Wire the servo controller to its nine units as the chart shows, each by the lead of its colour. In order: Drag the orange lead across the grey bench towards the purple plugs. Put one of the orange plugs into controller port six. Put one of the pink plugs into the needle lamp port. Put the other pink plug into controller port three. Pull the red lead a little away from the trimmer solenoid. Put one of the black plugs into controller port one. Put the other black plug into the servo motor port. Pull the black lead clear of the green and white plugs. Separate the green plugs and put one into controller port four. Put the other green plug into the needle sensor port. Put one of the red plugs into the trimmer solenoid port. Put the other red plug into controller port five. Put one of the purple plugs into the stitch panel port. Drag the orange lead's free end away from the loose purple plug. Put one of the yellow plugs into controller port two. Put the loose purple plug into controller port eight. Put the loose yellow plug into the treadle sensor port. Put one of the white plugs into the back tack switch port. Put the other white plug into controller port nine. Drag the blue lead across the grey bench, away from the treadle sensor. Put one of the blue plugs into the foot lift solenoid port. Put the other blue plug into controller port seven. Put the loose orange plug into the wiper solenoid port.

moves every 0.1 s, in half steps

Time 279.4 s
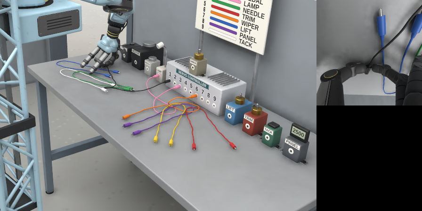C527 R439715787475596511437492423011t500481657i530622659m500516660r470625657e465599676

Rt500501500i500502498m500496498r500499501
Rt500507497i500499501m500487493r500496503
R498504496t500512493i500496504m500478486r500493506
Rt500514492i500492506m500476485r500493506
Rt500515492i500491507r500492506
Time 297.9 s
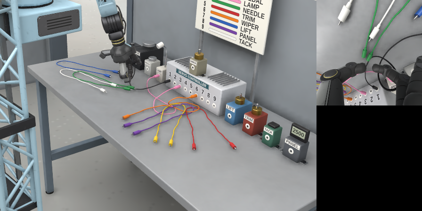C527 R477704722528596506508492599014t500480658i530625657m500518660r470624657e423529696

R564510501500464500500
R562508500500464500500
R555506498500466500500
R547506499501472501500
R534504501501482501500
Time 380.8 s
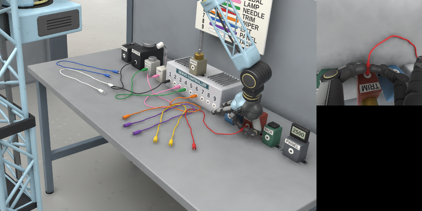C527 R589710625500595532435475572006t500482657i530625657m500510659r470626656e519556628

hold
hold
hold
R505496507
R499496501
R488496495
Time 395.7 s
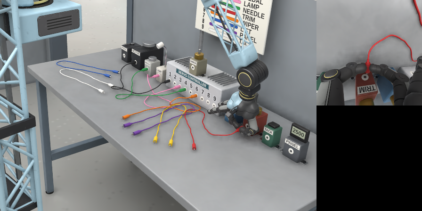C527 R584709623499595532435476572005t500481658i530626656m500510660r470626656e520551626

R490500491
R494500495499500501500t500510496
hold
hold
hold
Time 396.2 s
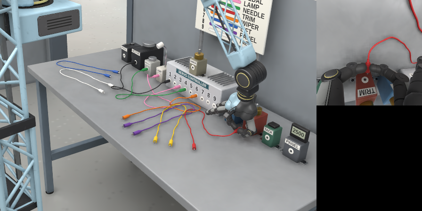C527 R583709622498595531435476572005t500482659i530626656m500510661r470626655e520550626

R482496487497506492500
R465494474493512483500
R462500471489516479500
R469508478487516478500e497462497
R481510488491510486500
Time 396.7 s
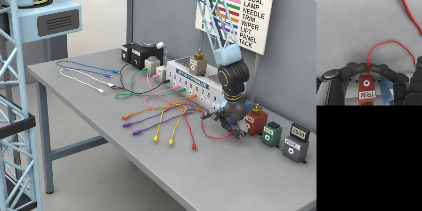C527 R577710617514596525440489579005t500482659i530626656m500510661r470627655e519541626

hold
hold
hold
R500508500
R500516500
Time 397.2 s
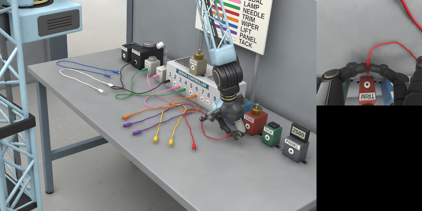C527 R576711616517596523441492580005t500482659i530626656m500510661r470627655e519540626

R500524500
R500526500
R499522499
R499516499
hold
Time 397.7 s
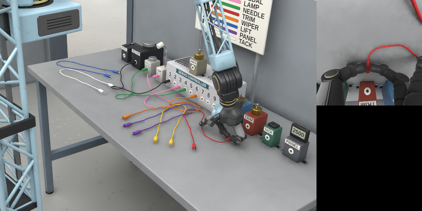C527 R576715616517596523441492580005t500482658i530626656m500510660r470627655e520545626

hold
hold
hold
R497510500t500505498m500492495
R497512500t500500499m500499500
R497510500t500499500m500500501
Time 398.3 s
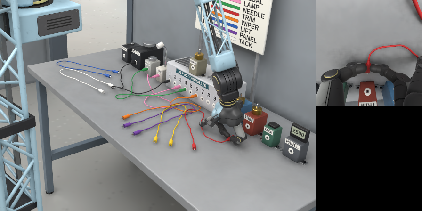C527 R576716616517596522441492580007t500482658i530626656m500511660r470627655e520545626

R497504500m500500501
R499482499t500499501m500501500
R499462499501494501500t500498501
R496444496500476500500t500495500m500505499
R490442491499460501500t500492500m500510500r500499501
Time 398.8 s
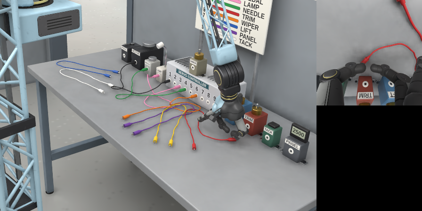C527 R575708615514596524432492573012t500478658i530626656m500514660r470627655e519540626

R491456492499460501500t500494500
R494476495501470501500t500497500i500499501
R497490497501484501500t500501500r500499501
R499496499
hold
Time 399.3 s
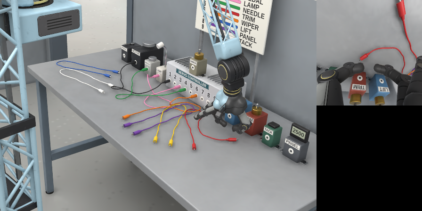C527 R574703614509596527420491559023t500475658i530625657m500522660r470625656e519535625

hold
R500496500500508500500
R501492499500518500500
R503486500500532500500
R504480498500542500500
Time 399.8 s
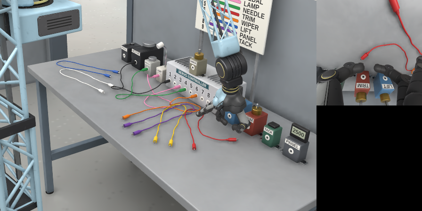C527 R574701614513596525431491572023t500476658i530625657m500522660r470625657e518533626

R504478498500550500500
R504482498499552499500
R503498500499544499500
R501516501500532500500
R500528500500516500500
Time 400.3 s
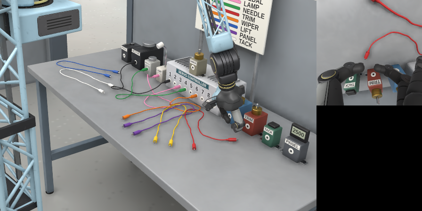C527 R575700614521596518463491592023t500476658i530625657m500522660r470625657e516529628

R501524499
R500514500500500500500
hold
hold
hold
R500510500
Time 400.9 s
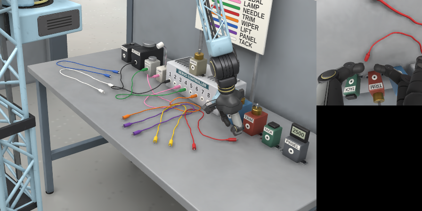C527 R575703614521596518463491593023t500476658i530625657m500522660r470625657e517532628

R500524500
R500538497
R501544499
R500546500500500497500
R500542500
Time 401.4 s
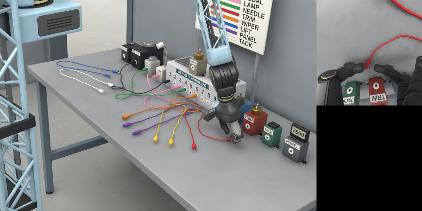C527 R575712614522596517463491593023t500476658i530625657m500522660r470625657e519541628

R500532500
R500520500
hold
hold
Rt500498502
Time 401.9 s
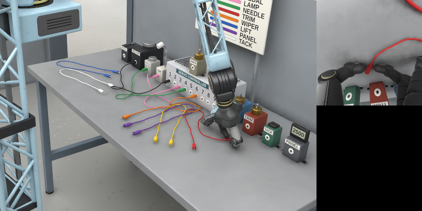C527 R576716613523596517463492593022t500477656i530625657m500522660r470625657e519545628

R496508502501500501500
hold
Rt500497503
Rt500500502m500498500
R497504500t500503502m500495500
R497502500m500495500
R497504500t500503501m500495500
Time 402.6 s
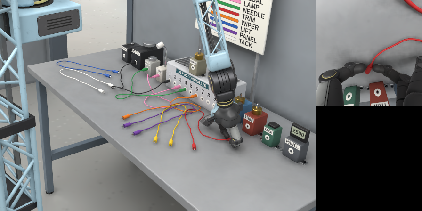C527 R576716613522596517463492593017t500478657i530625657m500518660r470625657e519545628

R496508502t500503501m500494500
Rt500503501m500495500
R497508503m500494500
Rt500500499i500499501m500496497r500499501
Rt500506497i500495504m500487492r500495504
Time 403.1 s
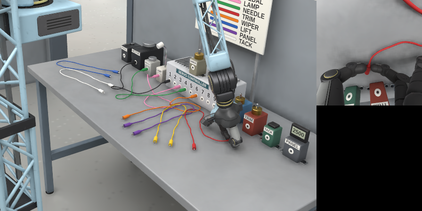C527 R576716613522596517463492593009t500481657i530625657m500513661r470625657e519545628

Rt500511493i500493506m500479485r500493506
Rt500513493i500493506m500479486r500493506
Rt500515493i500492506m500479487r500492506
Ri500492506r500492506
R499506501r500492506
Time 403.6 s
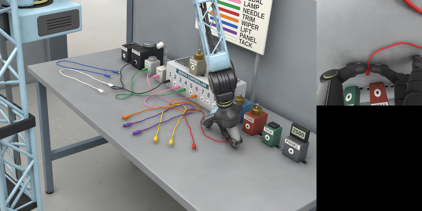C527 R575716613522596517463492593006t500482656i530618663m500511658r470614665e519545628

Ri500492506m500478487r500492505
Ri500507494r500509493
Ri500513489r500512491
Rr500514490
Rt500512494i500508492r500509492
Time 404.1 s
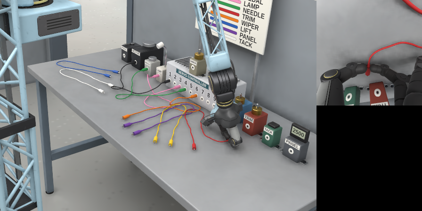C527 R575716613522596517463492593006t500482656i530627655m500511659r470622660e519545627

Ri500499500
Ri500498502r500505495
hold
hold
hold
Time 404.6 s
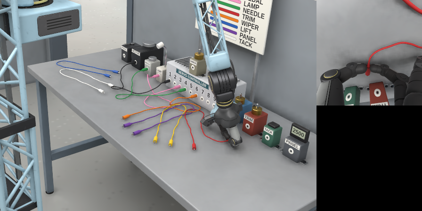C527 R575716613522596517463492593006t500482656i530625657m500511659r470624658e519545628

hold
R499488501
R500472503501498501500
R509456508507486507500e496474502
R515450513512474514500e497482500
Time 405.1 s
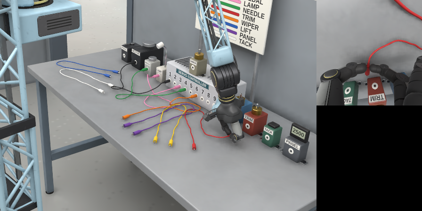C527 R576710614518596521458488590006t500482657i530625656m500510659r470624658e519541628

R521460522514466518500
R525480526515462522500
R525498523511468521500
R523506516505482512500
R515506513503492505500
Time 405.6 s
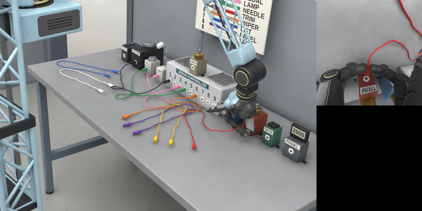C527 R582707620498595532440474576006t500482657i530625656m500510659r470624658e520547625

hold
hold
hold
R501502501
R507506507496496499500
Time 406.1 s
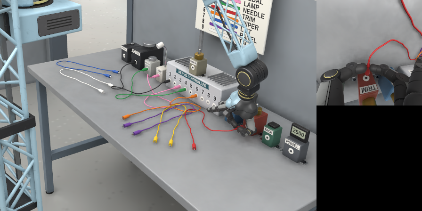C527 R582707620497595532440473575006t500482657i530625656m500510659r470624658e521548625

R513510512493494499500
R515506516493496499500
R513502512
R510498507
R506500503
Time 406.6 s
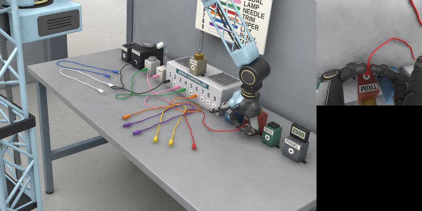C527 R586708623497596528438476574006t500482657i530625656m500510659r470624658e519552628

hold
hold
hold
R501502501
R504506504
R504506504
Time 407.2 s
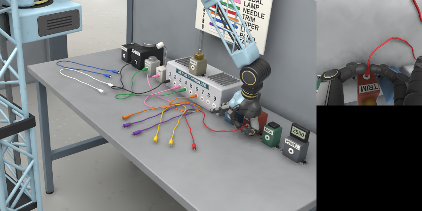C527 R587709624497596528438476574006t500482657i530625656m500510659r470624658e519553628

R504502504
R504500504
R506498505
R507498507
R509496508
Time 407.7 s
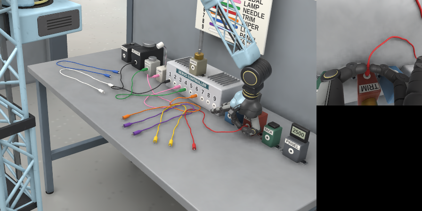C527 R587710624497596528438476575005t500482657i530625656m500510659r470624657e519554629

R510496509
R513496512
R515496513
R515496513
R513498512r500505495
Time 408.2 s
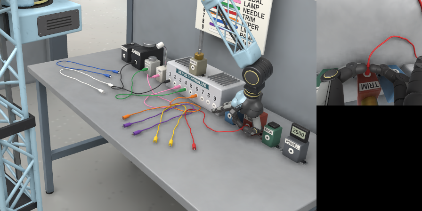C527 R589709625497596528437476574006t500482658i530625656m500510659r470624657e519555629

hold
hold
Rr500505495
Rt500509495i500499500m500484490r500502498
R506498505t500503498i500500501m500494497r500501499
R501500501t500499500m500500501r500499500
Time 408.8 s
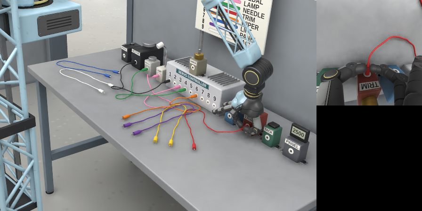C527 R589709625497596528436476573006t500481657i530622659m500511660r470625657e519555628

R500500500m500501500
R499498499t500499500i500502498m500501500
R496486496t500499500
R487468491t500497500m500503500
R471442479t500494500m500509500r500501499
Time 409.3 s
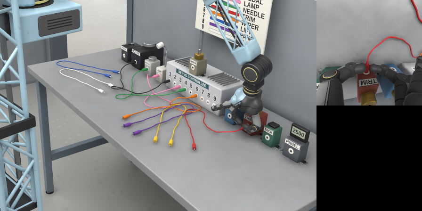C527 R587705624497596528437476574011t500479658i530625657m500513660r470620661e519551629

R451428464499506501500m500509500r500505495
R440438459500524500500t500497500m500507500r500505496
R434460462500548497500t500500501
R437482468498564496500t500501500m500502500
R445492475496570496500r500504497
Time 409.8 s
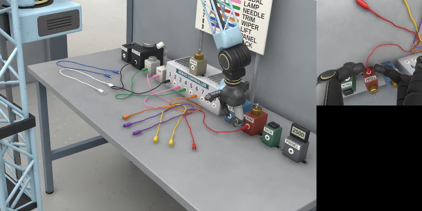C527 R572693615511596526467478592022t500476658i530625657m500521660r470623659e516529629

R448498480496572496500
R449500481496572496500
R449502481493572496500
R454504483493572496500
R454504485493572496500
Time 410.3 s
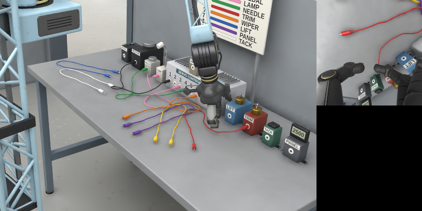C527 R560694609526596509531483594023t500476658i530625657m500522660r470625657e510521636

R454506485493572499500
R454506485493572499500
R457508485492572500500
R455510484492572500500
R458512487493570502500
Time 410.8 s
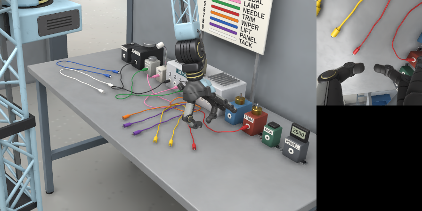C527 R548696605524596485583488555023t500476658i530625657m500522660r470625657e504521645

R463520488493562502500
R471526490495548503500
R483532495497528503500
R494530497499512501500
R500518500
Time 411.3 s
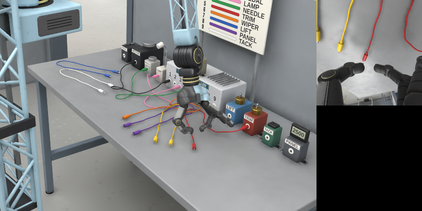C527 R542703602516596475596491527023t500476658i530625657m500522660r470625657e505526646

R500506500
hold
hold
R499512499500502500500
R497524497500506500500
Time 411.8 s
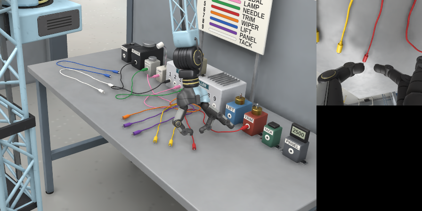C527 R542704602516596475596491527023t500476658i530625657m500522660r470625657e505528646

R495538493500510500500
R497544492500510500500
R497546495500508500500
R499542499500504500500
R499532499
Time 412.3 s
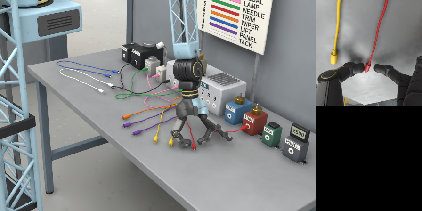C527 R541715601514595474598491520023t500476658i530625657m500522660r470625657e508538646

R499522499500500500500
hold
Rt500499502
Rt500499503
R501508501
Rm500499500
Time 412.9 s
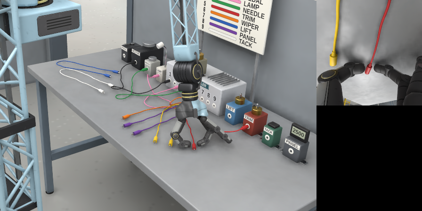C527 R541716601513596474598492520021t500477656i530625657m500522660r470625657e508540645

R501504501t500503502m500495500
hold
Rm500495500
R500506500t500502502m500495500
R500508500t500502502m500495500
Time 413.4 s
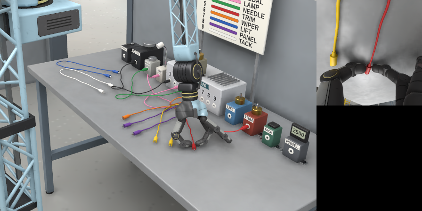C527 R541716601513596474598492520011t500481656i530625657m500515660r470625657e508540645

Rm500495500
R503508500t500497502m500499500
Rt500502499i500496503m500491495r500497503
Rt500508496i500493506m500483489r500493506
R501506501t500513494i500493506m500478485
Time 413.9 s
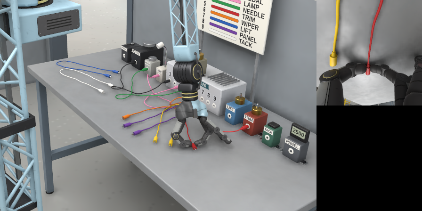C527 R541716601513596474598492520007t500481655i530621660m500511658r470621660e508540645

Ri500492506m500480487r500492506
Rt500514494i500492506m500479487r500492506
Ri500492506r500492506
Rt500514494i500492505m500478487r500492505
Ri500507494r500508494
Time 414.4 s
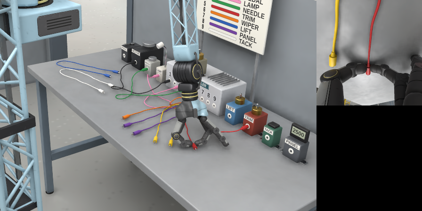C527 R541716601514596474598491520006t500482656i530615665m500512659r470609669e508540646

Ri500513489r500513490
hold
Rt500511495i500510491r500509492
Ri500502498m500477485
Ri500499501
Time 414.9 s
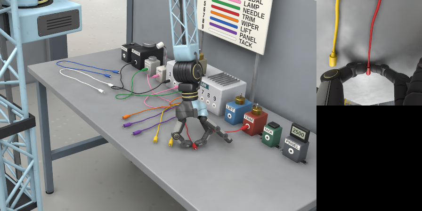C527 R541716601514596474598492520006t500483656i530629653m500512659r470626656e508540645

Ri500497503
hold
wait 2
R499488499
R500464500
R499428507500494500500
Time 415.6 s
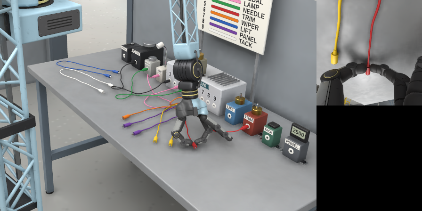C527 R541713601514596474598491520006t500482657i530626656m500511660r470626655e508537645

R497406521501484501500
R494418548501464501500
R495446574502444504500
R492472590500434506500
R491486591502432507500
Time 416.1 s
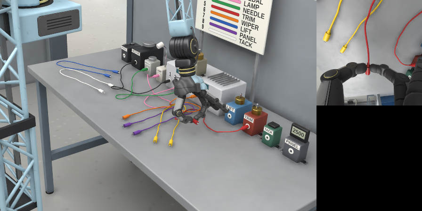C527 R540696615520596482584493554005t500482657i530626656m500511659r470626655e499519651

R488494591502432507500e464492537
R488498591503432505500e465494536
R484502590500432506500
R482502589500432506500
R478502590500432506500
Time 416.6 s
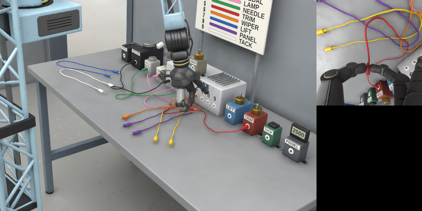C527 R536696640521598496536496593005t500482657i530626656m500510659r470626655e490518659

R474504589497432506500
R469506591497432506500
R468506590497434506500
R463508585497434506500
R462508584497436503500e489502512
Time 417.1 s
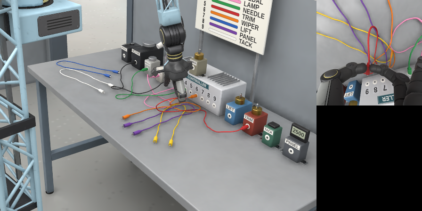C527 R528697663516599505475499597005t500482657i530626656m500510659r470626655e486517663

R471510568497452503500e500504503
R484510550497468503500e520504483
R495510536500476503500e549504455
R496508534500476503500e571506430
R498510538499478501500e583514413
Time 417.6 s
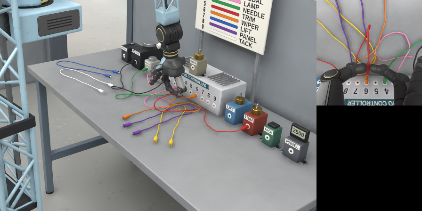C527 R523700677511599508444500583005t500482657i530626656m500510659r470626655e494519655

R517516544499482501500e583534413
R537522549501488501500e577552421
R540522542501494501500
R533518529
R519510517
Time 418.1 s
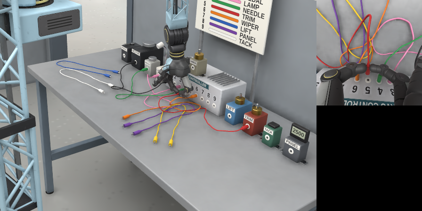C527 R531704688510599508436501577005t500482657i530626656m500510659r470626655e511530639

R507506507
hold
hold
R501498501
R509502511500500503500
